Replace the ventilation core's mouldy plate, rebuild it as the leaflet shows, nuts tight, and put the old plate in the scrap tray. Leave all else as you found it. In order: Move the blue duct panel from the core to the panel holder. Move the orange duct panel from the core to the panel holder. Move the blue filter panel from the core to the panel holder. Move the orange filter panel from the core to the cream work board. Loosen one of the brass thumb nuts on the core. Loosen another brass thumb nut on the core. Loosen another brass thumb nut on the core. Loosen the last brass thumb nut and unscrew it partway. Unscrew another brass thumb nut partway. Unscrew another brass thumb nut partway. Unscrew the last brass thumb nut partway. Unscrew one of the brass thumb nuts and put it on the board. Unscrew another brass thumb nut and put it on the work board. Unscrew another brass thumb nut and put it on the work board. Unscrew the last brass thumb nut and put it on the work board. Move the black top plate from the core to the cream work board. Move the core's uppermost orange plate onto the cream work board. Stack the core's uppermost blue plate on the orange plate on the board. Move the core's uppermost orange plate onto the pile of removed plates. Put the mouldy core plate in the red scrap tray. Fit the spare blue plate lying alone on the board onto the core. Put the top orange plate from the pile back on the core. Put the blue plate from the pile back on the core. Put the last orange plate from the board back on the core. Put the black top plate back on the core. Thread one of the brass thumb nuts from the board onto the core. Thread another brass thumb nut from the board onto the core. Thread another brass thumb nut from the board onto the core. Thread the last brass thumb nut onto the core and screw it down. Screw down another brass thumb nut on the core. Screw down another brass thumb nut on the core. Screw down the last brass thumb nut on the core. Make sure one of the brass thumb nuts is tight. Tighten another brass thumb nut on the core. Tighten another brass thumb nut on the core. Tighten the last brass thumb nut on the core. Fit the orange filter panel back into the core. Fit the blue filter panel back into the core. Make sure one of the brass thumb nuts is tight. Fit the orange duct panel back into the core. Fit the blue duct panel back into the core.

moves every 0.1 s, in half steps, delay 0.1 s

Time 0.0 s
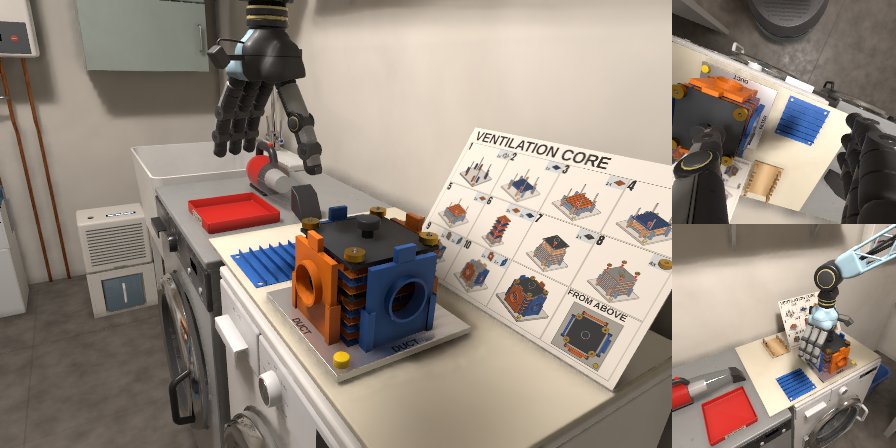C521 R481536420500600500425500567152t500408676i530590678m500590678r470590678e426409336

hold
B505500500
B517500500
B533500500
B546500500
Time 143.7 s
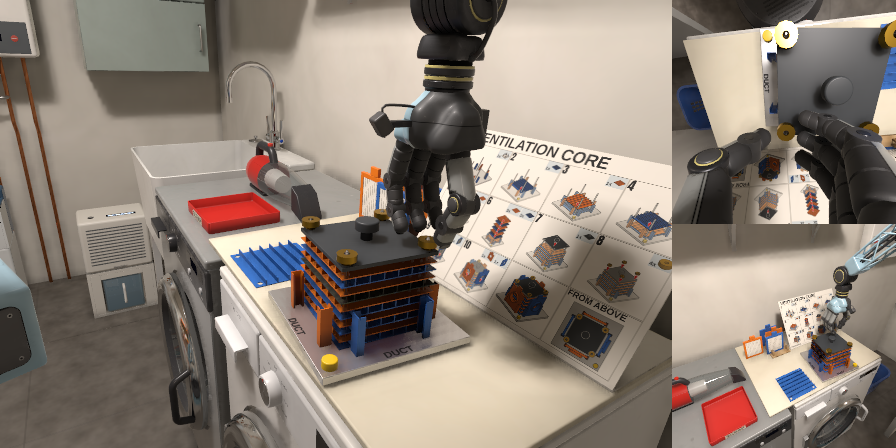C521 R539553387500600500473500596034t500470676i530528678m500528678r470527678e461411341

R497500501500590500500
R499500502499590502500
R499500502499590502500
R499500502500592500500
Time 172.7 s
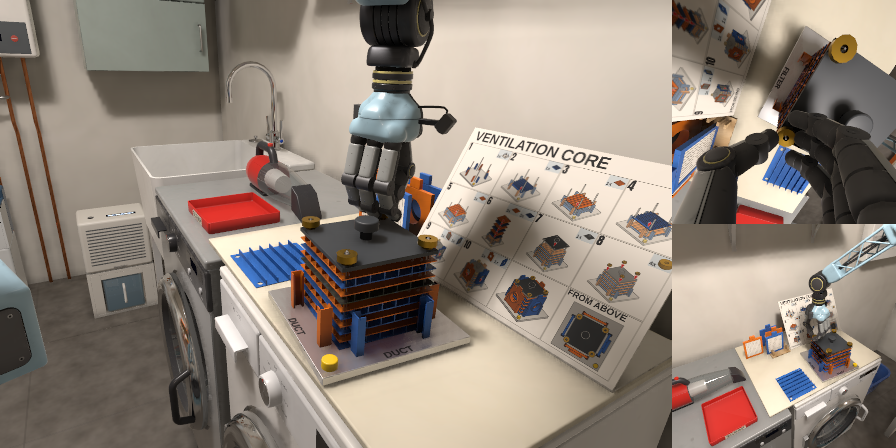C521 R527556418501600500436501423019t500481675i530514676m500524679r470513676e472418341

R498470499t500500499m500501500e494494487
R500458500500504500500t500498500i500501500r500501500e494492478
R502464497499524502500t500494501i500506501m500506501r500506501e491492483
R500476496499550502500t500490502i500510502m500506500r500511502e484490500
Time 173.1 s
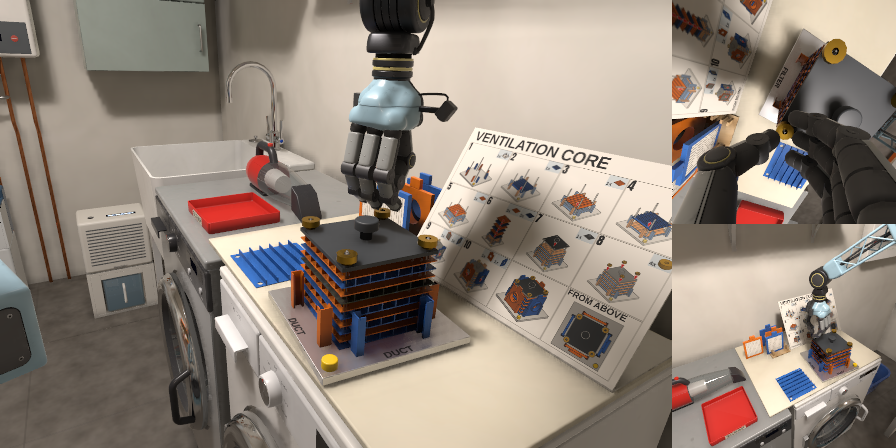C521 R527550417501600500435500424017t500482674i530514676m500523678r470513676e471417338

R495486493500574500500t500490502i500511502m500505500r500512502
R492488486500590500500i500508501m500503499r500509501
R490490481500596500500m500500499
R493492480500598500500m500499500
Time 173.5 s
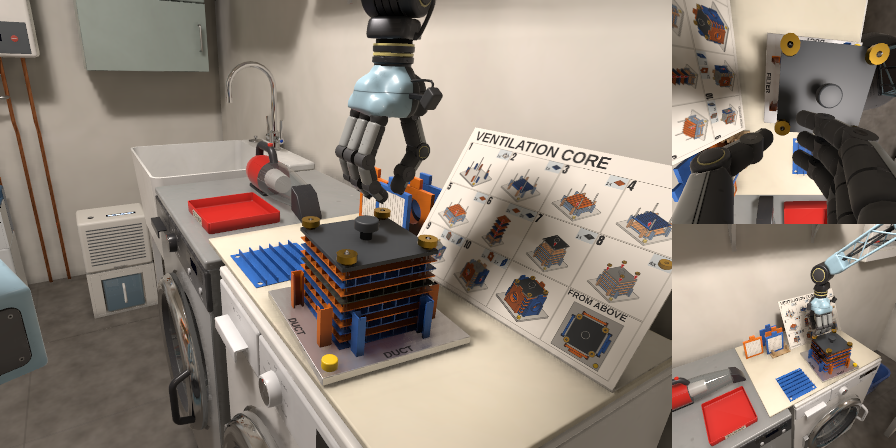C521 R526546415500600500406500465032t500473676i530525678m500528678r470525678e465414340

R493492480500596500500i500501500
R493492480500594500500t500499500
R491494479500594500500
R491496479499594502500
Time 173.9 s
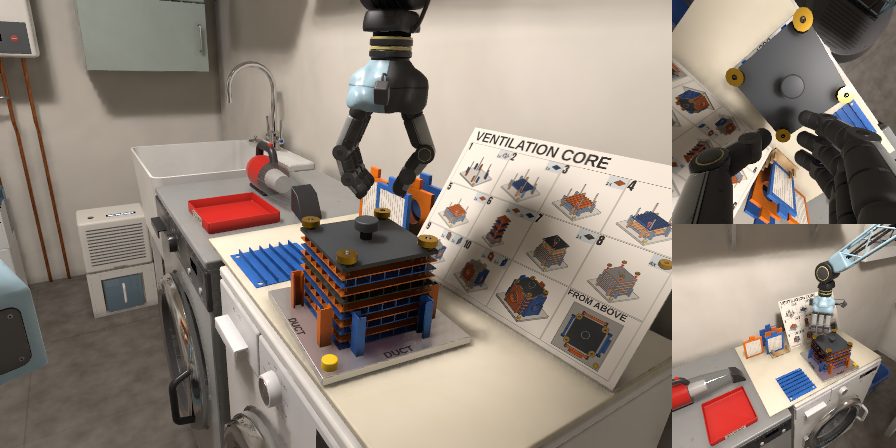C521 R524545411500600500406500535033t500471676i530527678m500528678r470527678e457410343

R491496479499594502500
R493498480500594500500
R491498479500594500500
R491500479500594500500
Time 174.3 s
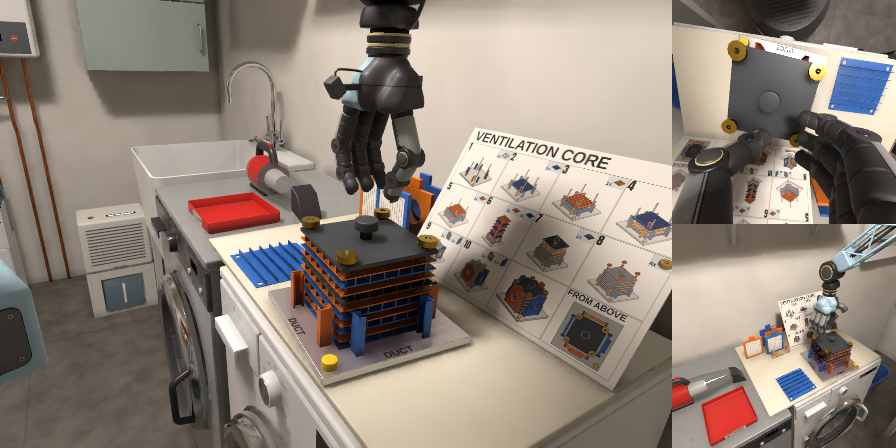C521 R523544407500600500452500588034t500471676i530527678m500527678r470527678e451407346

R491498479500594500500
R490498481500592500500
R491500479500592500500
R493500480500592500500
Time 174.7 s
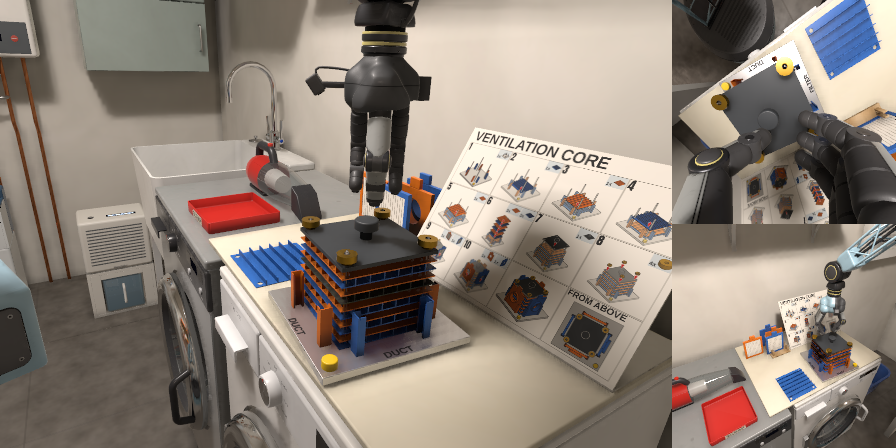C521 R521544402500600500520500598034t500470676i530527678m500527678r470527678e445405348

R493498480500590500500
R490500481502588501500
R490500481501588503500
R493500480499590502500
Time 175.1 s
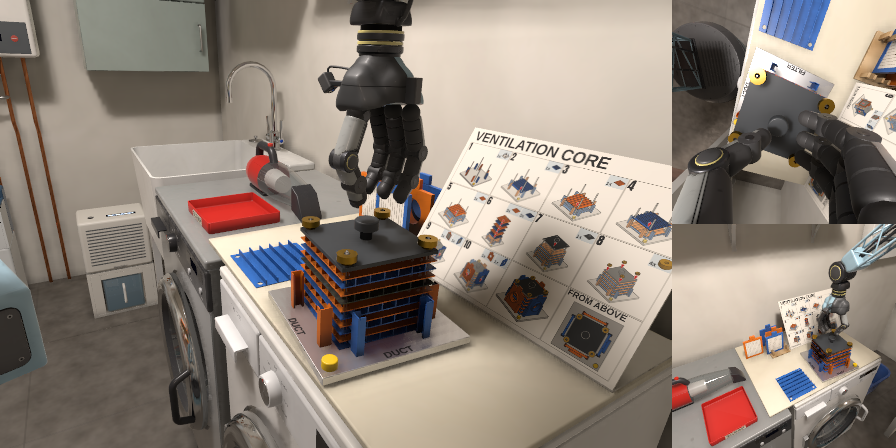C521 R519544398500600500577499564034t500470676i530527678m500527678r470527678e441404349

R493500480500590500500
R490502481500590500500
R491500479500590500500
R493502480500590500500
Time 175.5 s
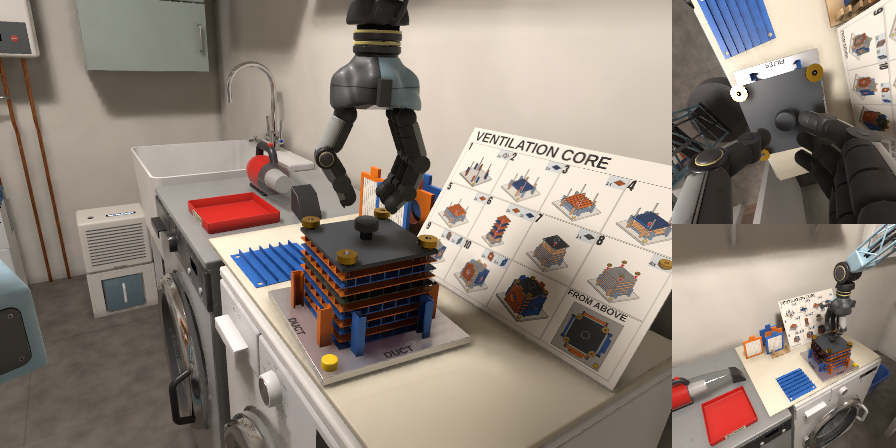C521 R517544393500600501600500502034t500470676i530527678m500527678r470527678e438403350

R492502482499590502500
R492500482499588502500
R493500480500588500500
R491502479500590500500
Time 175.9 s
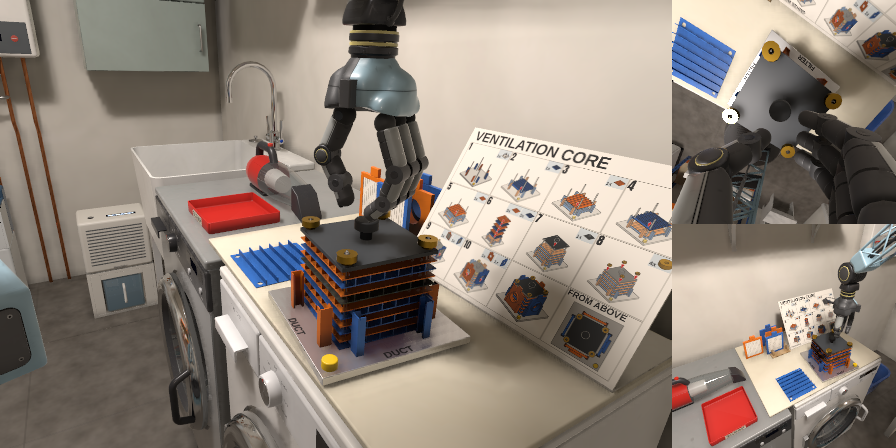C521 R516544389500600500579500439034t500470676i530527678m500527678r470527678e435402350

R490502481500590500500
R492504482500590500500
R492502482500590500500
R493502480499588502500
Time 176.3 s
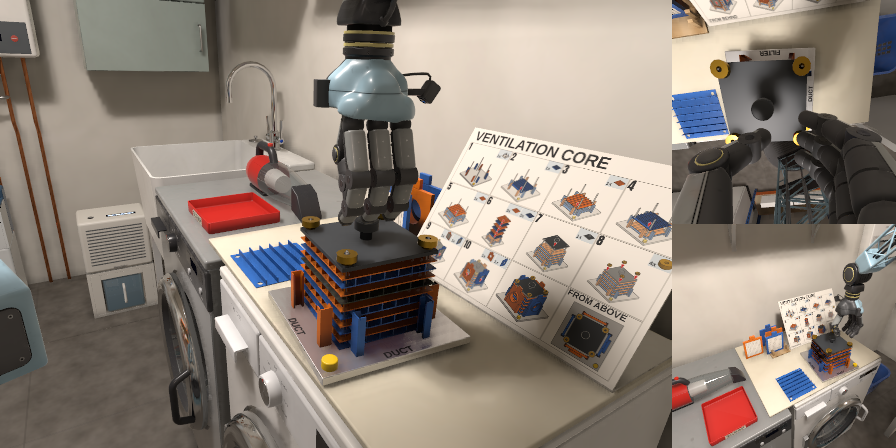C521 R514545385500600501524501403034t500470676i530527678m500527678r470527678e432401351

R493504480499588502500
R492508482500590500500
R492508482500590500500e496498500
R492508482500590500500e496498500
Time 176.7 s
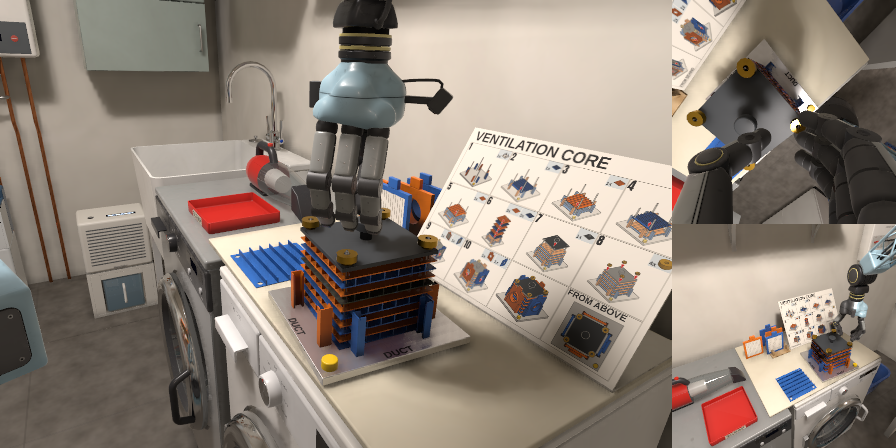C521 R513546381500600501458501409034t500470676i530527678m500527678r470527678e429401351

R495506485499574502500e496500502
R496504491499544502500
R499502495500524500500
R499502497500516500500
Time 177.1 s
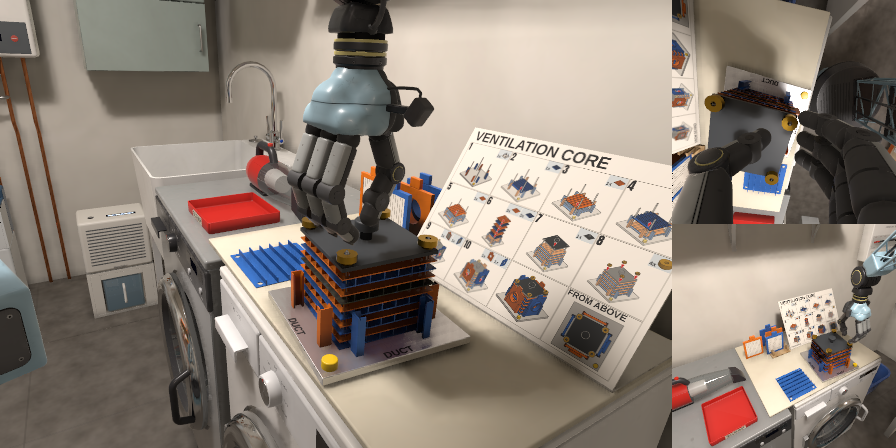C521 R511547378500600500419500442034t500470676i530527678m500527678r470527678e429401352

R499502497500516500500
R499502497498516499500
R498502496500516500500
R498502496500518500500
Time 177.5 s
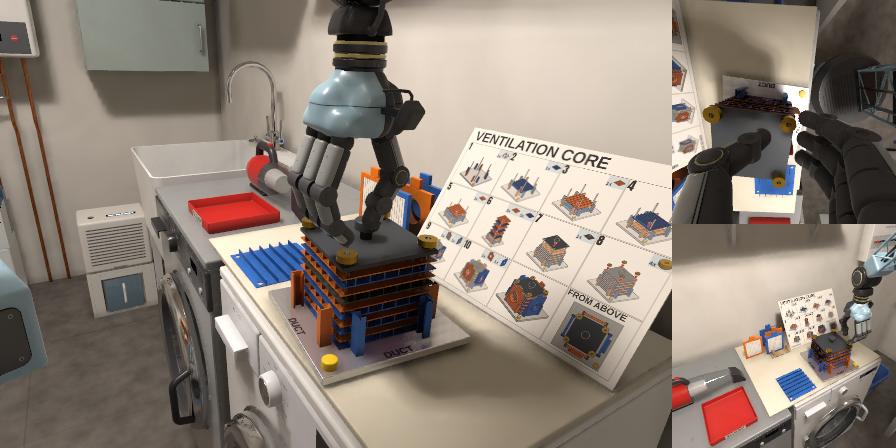C521 R511547377500600500412500453034t500470676i530527678m500527678r470527678e429401352

R498502496500518500500e496502514
R499502497500516500500e491504527
R499502497500516500500e489506535
R498504496499518502500e488508541
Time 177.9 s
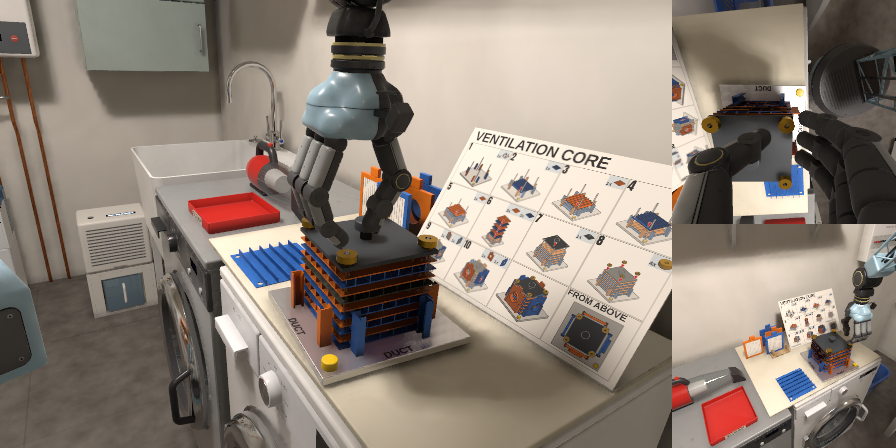C521 R511548376500600500406500465034t500470676i530527678m500527678r470527678e427401355

R499504497499520502500e485510549
R500504500500522500500e484512555
R500506500500522500500e483514557
R499506497498522499500e485516558
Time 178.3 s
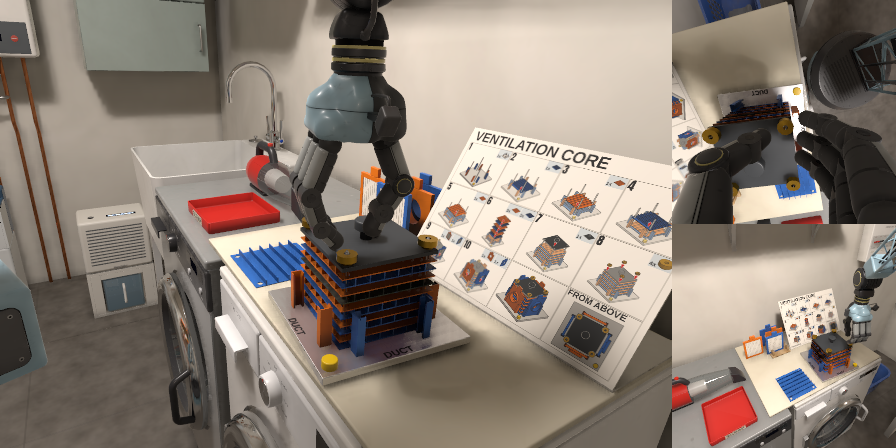C521 R511548376500600500402500479034t500470676i530527678m500527678r470527678e424403365

R499506497498522499500e484518560
R500510500500516500500e489522558
R500522500e500526556
R502522501e504520541
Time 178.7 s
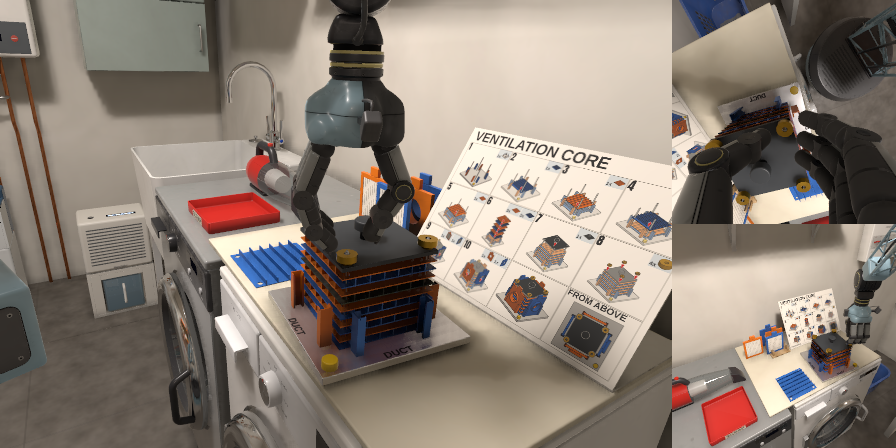C521 R510550375500600500400500494034t500470676i530527678m500527678r470527678e421407377

R500512500e502510520
hold
hold
hold
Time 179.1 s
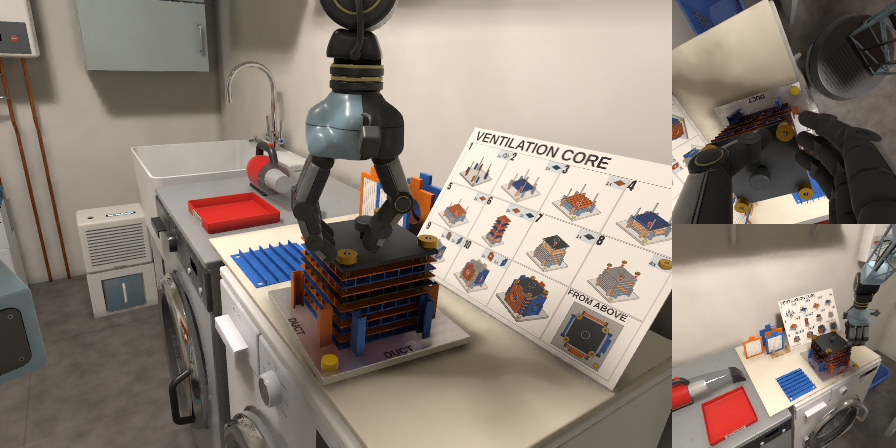C521 R510553375500600500400500494034t500470676i530527678m500527678r470527678e422410382

R500506500t500504500i500497500m500496500r500497500
R501514498t500506500i500493500m500494500r500494500e504510521
R501516498i500496500r500496500
R500514500t500506500i500495500m500494500r500496500
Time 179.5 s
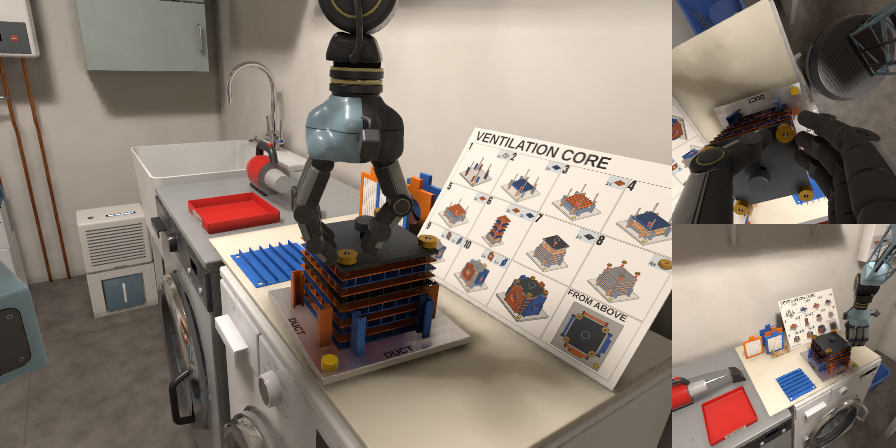C521 R511554375500600500400500494028t500473676i530525678m500525678r470525678e422411384

R500508500t500505500i500495500m500499500r500496500
R503506499500498500500r500496500
R502504501500480500500t500502499i500500499m500496499r500501500
R500504500500456500500t500506497i500499499m500492497r500499499
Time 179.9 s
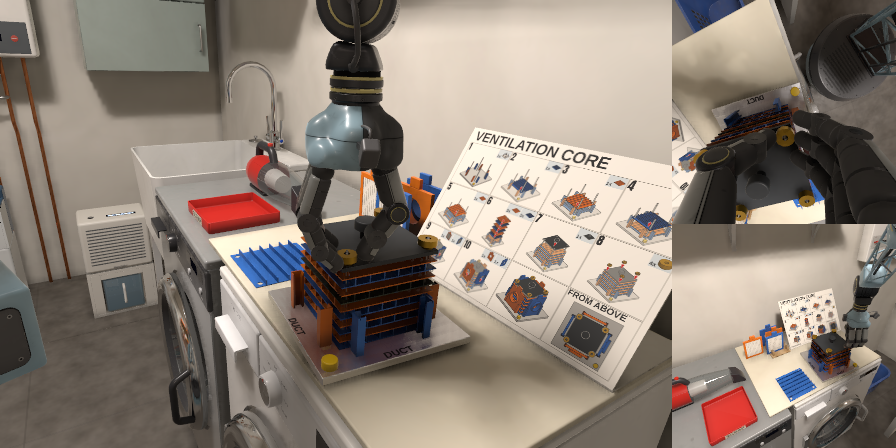C521 R511556375500600500400500493024t500478676i530519678m500525679r470520678e423412386

R499502502500428500500t500510496i500497499m500489497r500497499
R498500503500410500500t500512496i500496499m500489497r500495499
R496500502501402498500
R497500501501400498500i500498499m500489497
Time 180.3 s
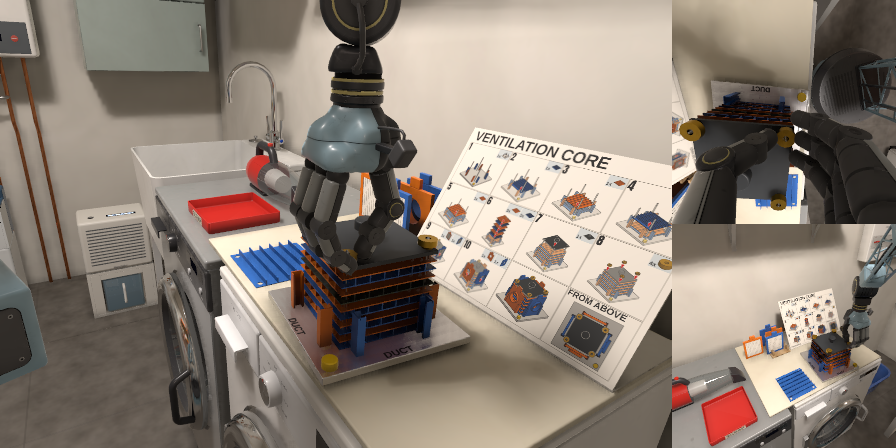C521 R511556376500600500415500448021t500480675i530516677m500524679r470517677e426409379

R497500501500400500500m500488497
R496500500500402500500
R496500500500404500500i500499500
R497500498500406500500t500510496r500499499
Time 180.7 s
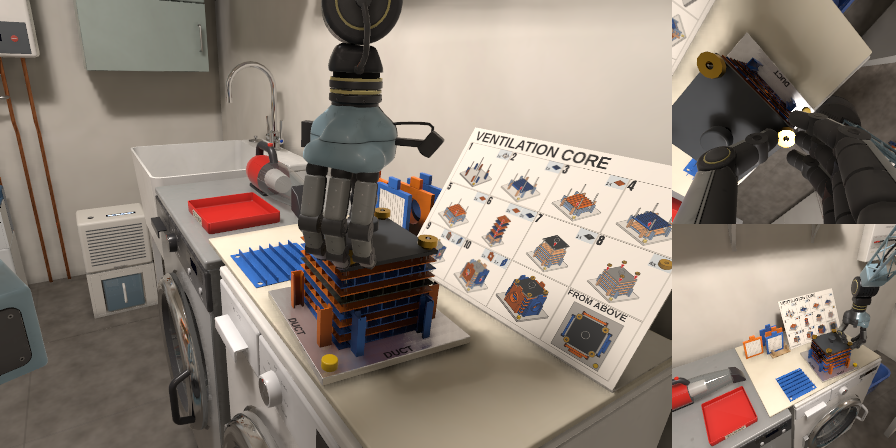C521 R511556376500600500472500404020t500480675i530515676m500524679r470515677e428405369

R497500498500406500500
R497500498500406500500
R498500496500408500500
R498500496500408500500
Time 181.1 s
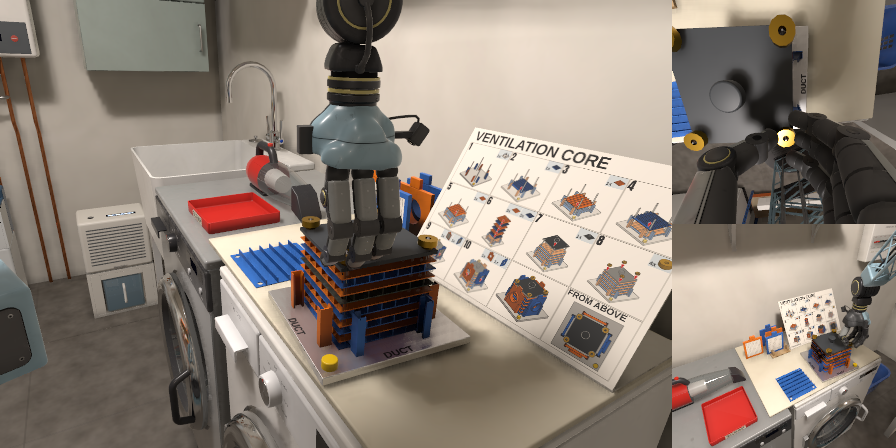C521 R510556376500600500540500408020t500481675i530514676m500524679r470514676e430404362

R498500496500408500500
R499500495500410500500
R499500495498410499500
R500500496498408499500
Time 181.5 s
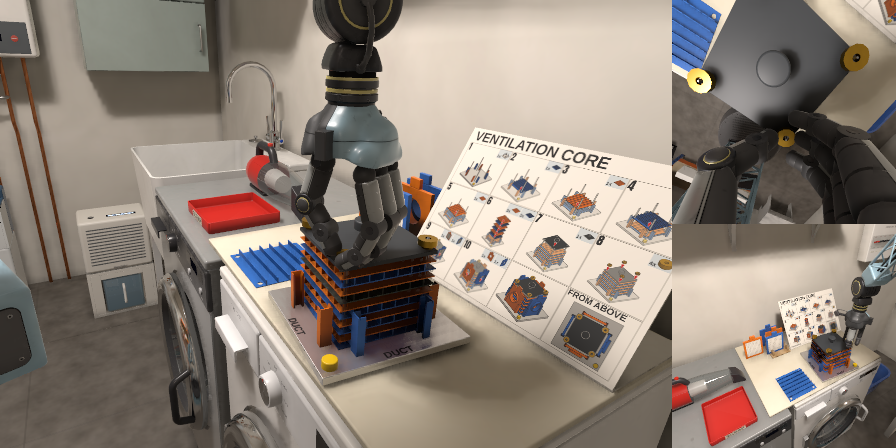C521 R509556376500600500589500454020t500481675i530514676m500524679r470514676e432403357

R500500496500408500500
R500500496500410500500t500510497m500487496
R503500495500412500500
R502500497500412500500
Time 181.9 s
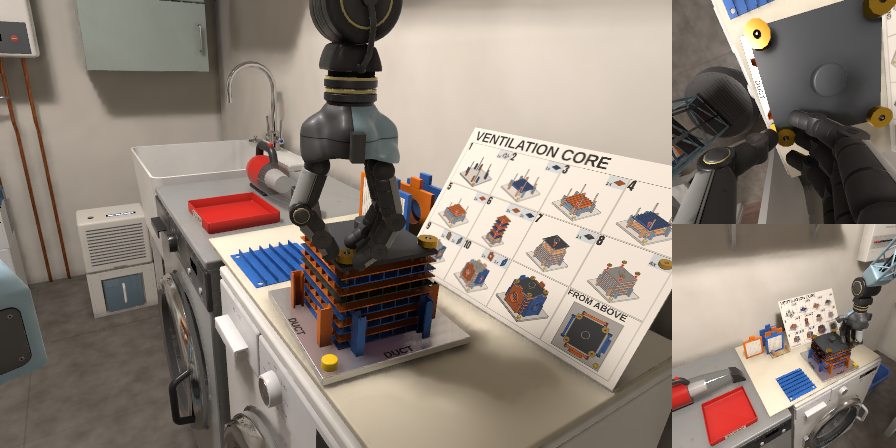C521 R509556376501600500598499520020t500481675i530514676m500524679r470514676e433402353

R504500498500412500500
R504500498500412500500
R504500498498412499500
R504500498498414499500
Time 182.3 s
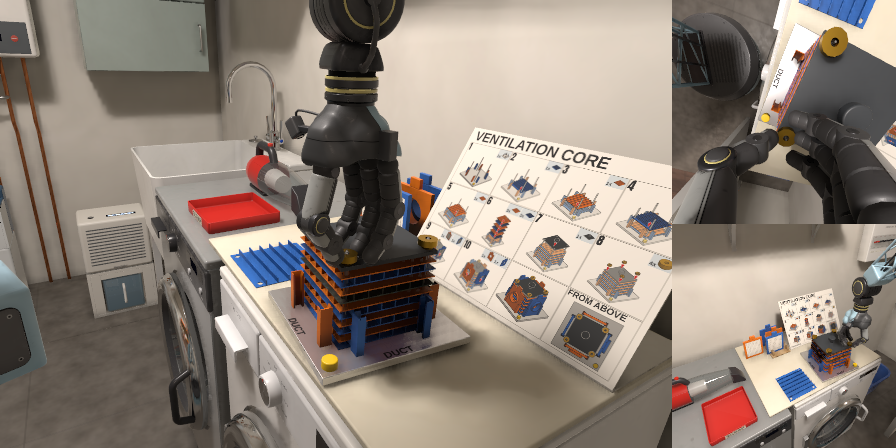C521 R509556375500600500565500576020t500481675i530514676m500524679r470514676e435402350

R503500499500414500500
R504500500500412500500i500499500m500486495
R504500500500412500500
R502500501500412500500
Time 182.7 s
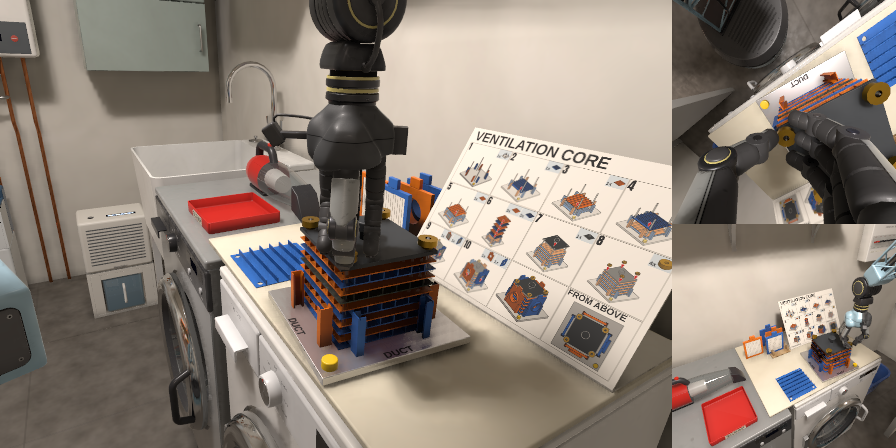C521 R510556375500600500506500600020t500481675i530514676m500524679r470514676e436402347

R502500501500414500500
R502500501500414500500
R502500501500412500500t500509497
R502500501500412500500
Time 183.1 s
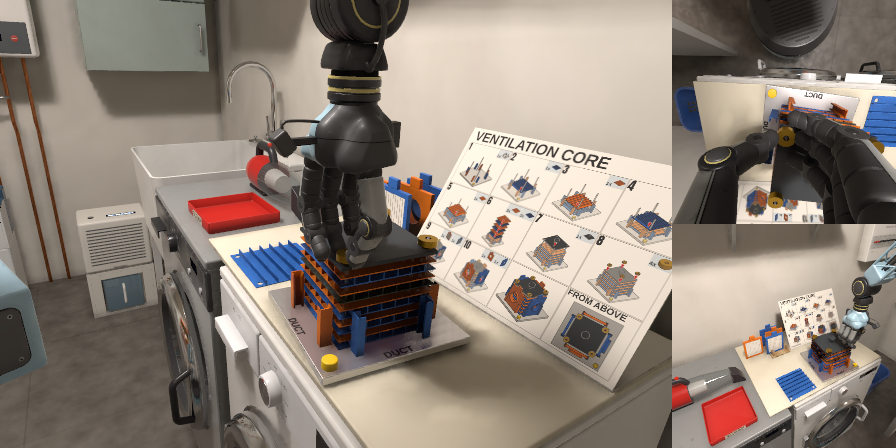C521 R510556375500600500445500583020t500481675i530513676m500524679r470514676e438402344

R501500503500414500500t500508497i500501500
R501500503500414500500
R499500502500412500500r500500501
R499500502500410500500
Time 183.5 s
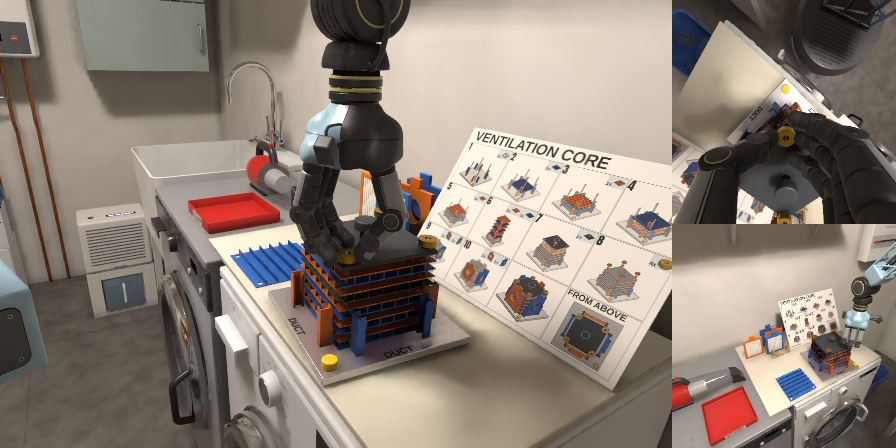C521 R511556375500600500405500533020t500481675i530514676m500524679r470514676e439402341

R499500502500416500500
R499500502500444500500
R499500502499470502500
R497500501499482502500
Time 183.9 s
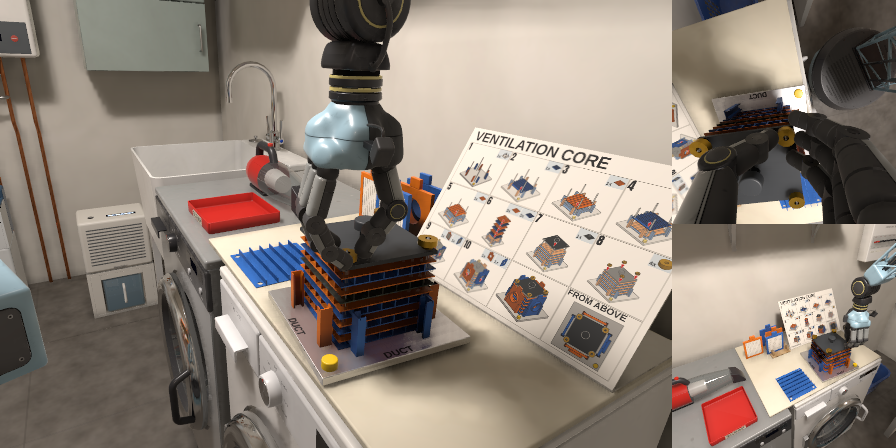C521 R511556376501600500403501476020t500481675i530514676m500524679r470515677e440402339

R498502499500484500500
R498502499500484500500
R498500499500484500500e510502483
R497502501500484500500e515502470
